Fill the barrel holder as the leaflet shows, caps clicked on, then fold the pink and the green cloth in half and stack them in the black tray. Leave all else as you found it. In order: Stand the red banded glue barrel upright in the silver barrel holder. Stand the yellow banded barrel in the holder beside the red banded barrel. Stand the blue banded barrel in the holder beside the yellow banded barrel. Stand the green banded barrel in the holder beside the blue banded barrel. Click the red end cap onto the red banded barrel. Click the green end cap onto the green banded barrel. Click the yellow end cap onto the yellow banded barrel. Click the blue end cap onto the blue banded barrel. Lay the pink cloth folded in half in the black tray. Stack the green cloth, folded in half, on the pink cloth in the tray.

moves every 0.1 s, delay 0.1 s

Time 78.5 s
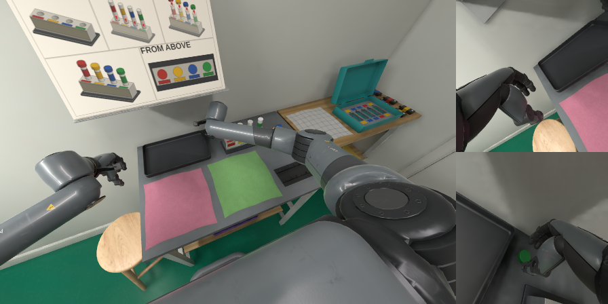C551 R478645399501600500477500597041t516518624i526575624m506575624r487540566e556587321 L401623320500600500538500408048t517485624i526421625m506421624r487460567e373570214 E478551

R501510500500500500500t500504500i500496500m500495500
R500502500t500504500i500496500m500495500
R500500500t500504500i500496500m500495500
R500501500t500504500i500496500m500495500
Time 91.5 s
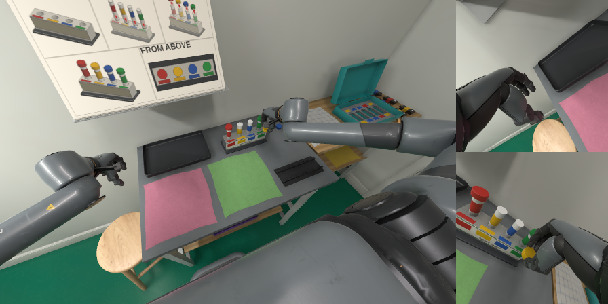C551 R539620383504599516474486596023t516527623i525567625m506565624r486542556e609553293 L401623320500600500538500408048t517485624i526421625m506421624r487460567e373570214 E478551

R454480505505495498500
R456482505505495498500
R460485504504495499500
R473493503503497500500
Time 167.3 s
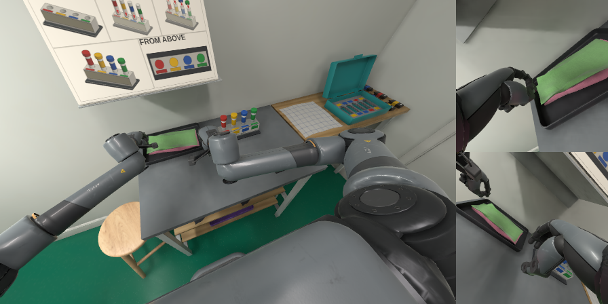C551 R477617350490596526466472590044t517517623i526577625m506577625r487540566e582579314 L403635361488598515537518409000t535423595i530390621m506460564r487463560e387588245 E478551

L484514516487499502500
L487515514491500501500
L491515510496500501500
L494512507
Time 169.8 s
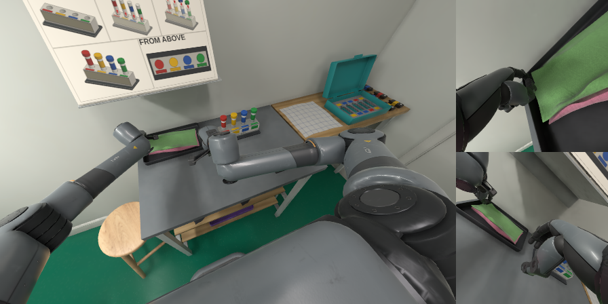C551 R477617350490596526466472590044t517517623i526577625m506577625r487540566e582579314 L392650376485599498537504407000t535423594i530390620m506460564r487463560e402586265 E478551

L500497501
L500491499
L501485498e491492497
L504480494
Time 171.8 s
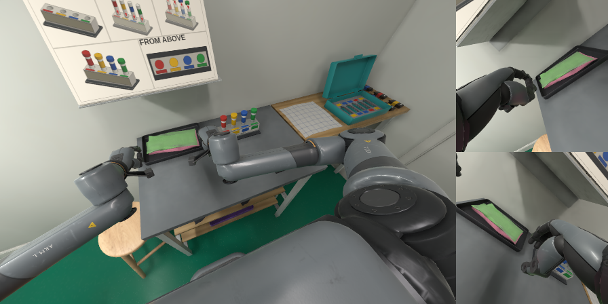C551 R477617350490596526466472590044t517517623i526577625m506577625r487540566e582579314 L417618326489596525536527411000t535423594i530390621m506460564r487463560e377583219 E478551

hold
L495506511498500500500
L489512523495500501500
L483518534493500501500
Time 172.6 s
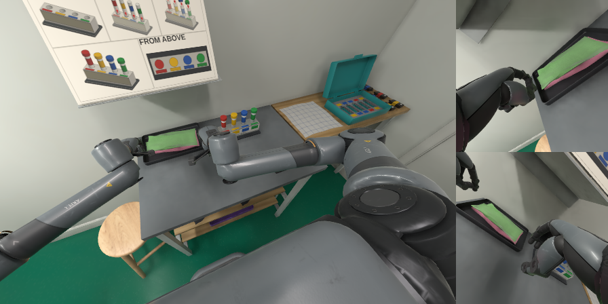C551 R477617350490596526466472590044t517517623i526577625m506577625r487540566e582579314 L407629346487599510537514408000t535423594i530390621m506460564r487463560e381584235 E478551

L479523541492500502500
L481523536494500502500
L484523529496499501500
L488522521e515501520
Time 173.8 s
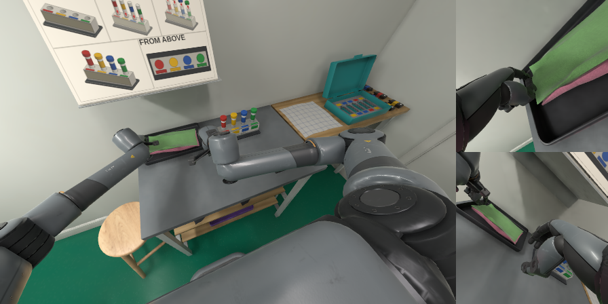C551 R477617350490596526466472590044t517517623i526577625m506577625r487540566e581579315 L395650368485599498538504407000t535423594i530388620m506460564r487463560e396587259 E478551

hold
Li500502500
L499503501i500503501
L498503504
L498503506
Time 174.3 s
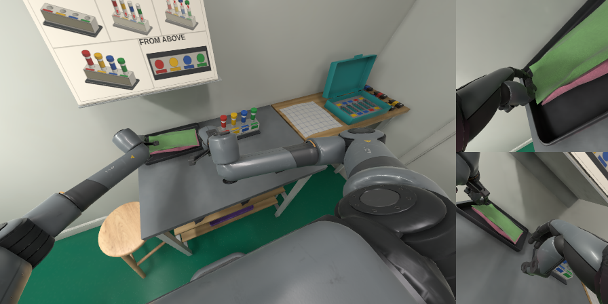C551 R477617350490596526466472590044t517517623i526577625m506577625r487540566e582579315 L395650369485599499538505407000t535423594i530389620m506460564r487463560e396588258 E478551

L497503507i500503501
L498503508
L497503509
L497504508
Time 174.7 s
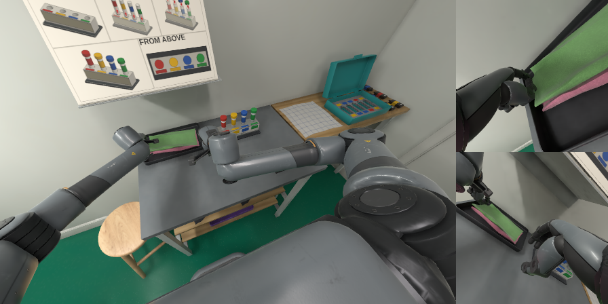C551 R477617350490596526466472590044t517517623i526577625m506577625r487540566e582579315 L394650372485599499538505407000t535423594i529391620m506460564r487463560e398587261 E478551

L498504507i500501501
L499504505i500502501
L499504504
Li500501501
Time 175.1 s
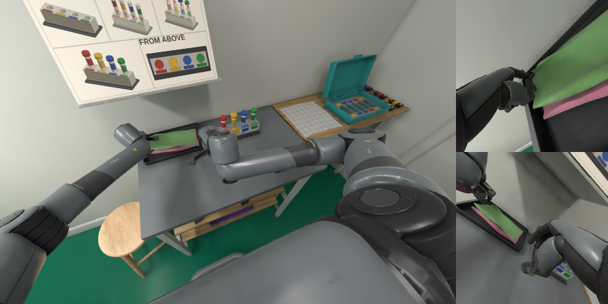C551 R477617350490596526466472590044t517517623i526577625m506577625r487540566e581579315 L393650375485599499538505407000t535423594i529390621m506460564r487463560e400586264 E478551

hold
hold
hold
L499502499i500501500
L499500499
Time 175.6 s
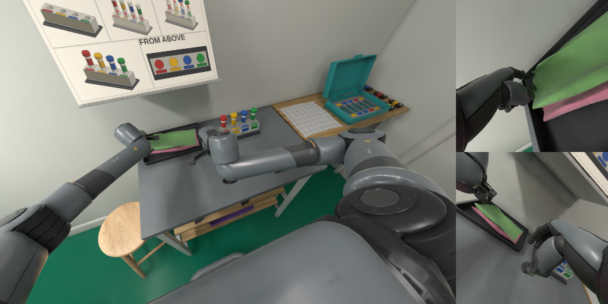C551 R477617350490596526466472590044t517517623i526577625m506577625r487540566e582579315 L393650376485599499537505407000t535423594i530390621m506460564r487463560e401586265 E478551

L500498499
L500495499
L500489499
L501483498
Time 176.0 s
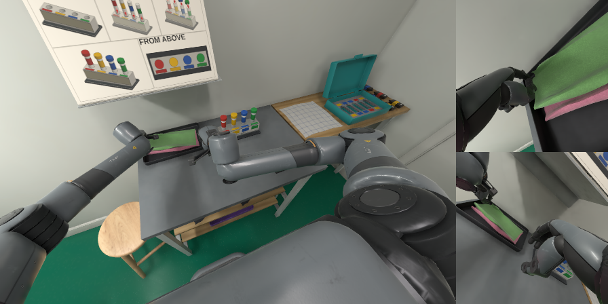C551 R477617350490596526466472590044t517517623i526577625m506577625r487540566e582579314 L393648375485599498538504407000t535423594i529391621m506460564r487463560e401586264 E478551

L504477493i500499500
L507473486501500500500e480491486
L513473473503501499500
L518475461505501499500
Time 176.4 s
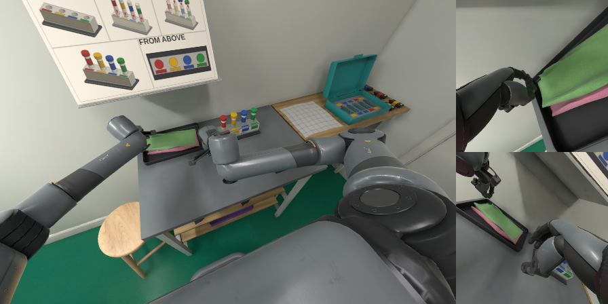C551 R477617350490596526466472590044t517517623i526577625m506577625r487540566e582579314 L395638371485599499537505407000t535423594i530390621m506460564r487463560e395583261 E478551

L521477454507500499500
L523479452508500499500
L523481452508501498500
L523481452507501498500e484497459
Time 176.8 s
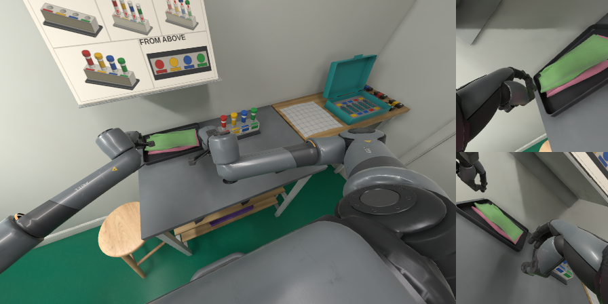C551 R477617350490596526466472590044t517517623i526577625m506577625r487540566e582579314 L405628351486598511537515408000t535423594i530390621m506460564r487463560e384584243 E478551

L523481452507500499500e486495461
L522482454507500499500e490496463
L518485462506500499500e493496469
L513489472504500499500
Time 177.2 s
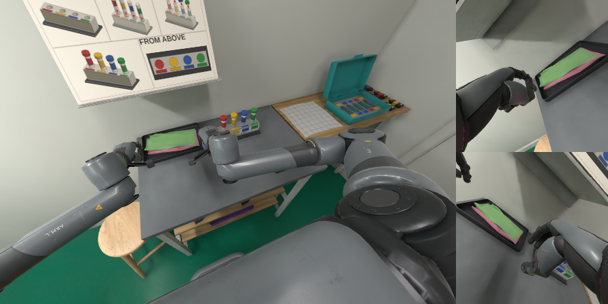C551 R477617350490596526466472590044t517517623i526577625m506577625r487540566e582579314 L414620332488597522536525410000t535423594i530390621m506460564r487463560e378583225 E478551

L507495485502500499500
L503499496
hold
hold
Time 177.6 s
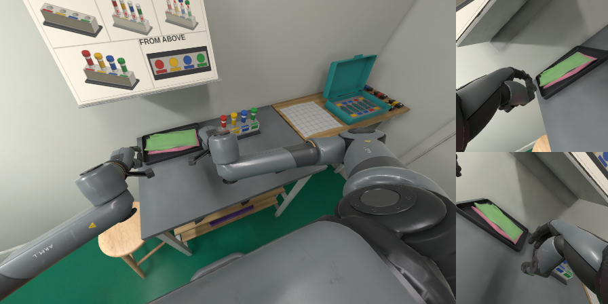C551 R477617350490596526466472590044t517517623i526577625m506577625r487540566e582579314 L417618326489596525536528411000t535423594i530390621m506460564r487463560e377582219 E478551

hold
Lt500507508i500501500m500501504
Lt497528524i500502501m500500522r501503514
Lt491556530i500503502m500473552r500490545
Lt487571521i499505503m500440554r497452560
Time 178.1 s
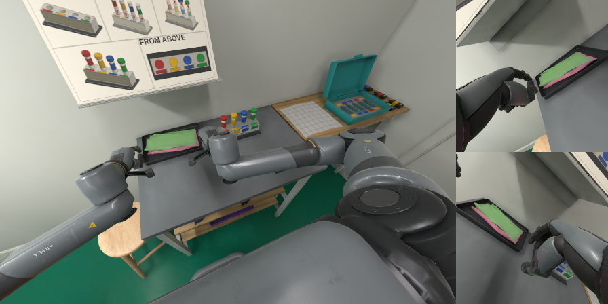C551 R477617350490596526466472590044t517517623i526577625m506577625r487540566e582579314 L417618326489596525536527411000t535431604i529391621m506462572r487464563e377582219 E478551

Lt486556507i500503501m500442534r495435545
Lt489539497i500501501r495442516
Lt494520496m500481500
Lm500489499r499487497
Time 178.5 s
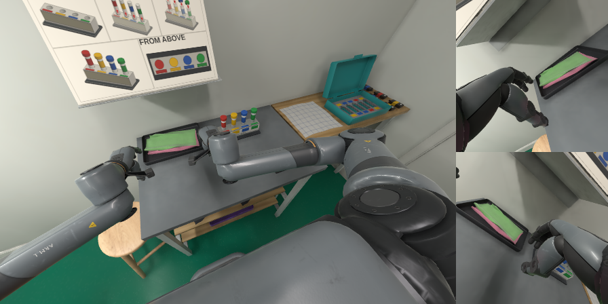C551 R477617350490596526466472590044t517517623i526577625m506577625r487540566e582579314 L417618326489596525536527411087t520502625i529395623m506404625r483406624e377582219 E478551

hold
hold
hold
hold
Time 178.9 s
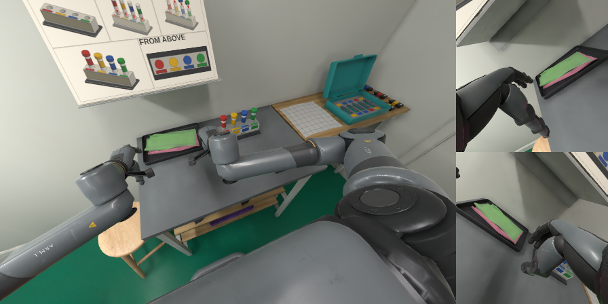C551 R477617350490596526466472590044t517517623i526577625m506577625r487540566e582579314 L417618326489596525536527411096t517512622i529394623m506393624r482393621e377582219 E478551

hold
hold
hold
hold
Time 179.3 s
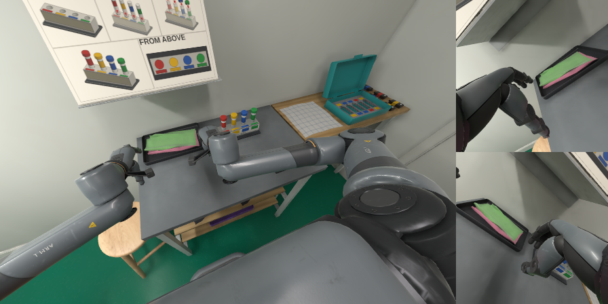C551 R477617350490596526466472590044t517517623i526577625m506577625r487540566e582579314 L417618326489596525536527411096t517512622i529394623m506393624r482393621e377582219 E478551

hold
hold
hold
hold
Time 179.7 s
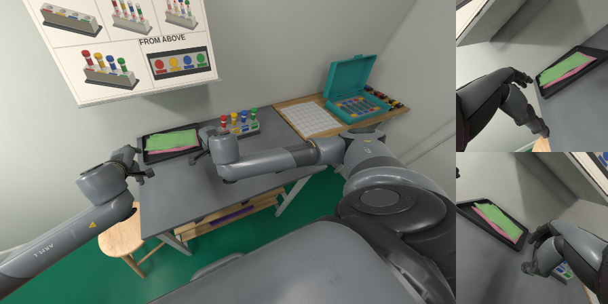C551 R477617350490596526466472590044t517517623i526577625m506577625r487540566e582579314 L417618326489596525536527411096t517512622i529394623m506393624r482393621e377582219 E478551

done
